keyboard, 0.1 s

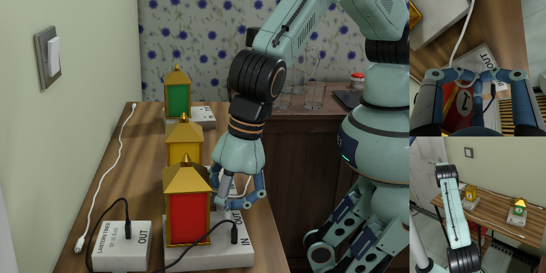R 44 434 667, -17 98 -3, 57 7 -82, 8, tips 0 -15 131, 11 7 131, -7 5 132. Base. Camera 493, 0 40 92, 100 -1 0

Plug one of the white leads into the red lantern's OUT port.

> d4 r14 w2 z23 thumb 0 -1 0 middle -1 0 0
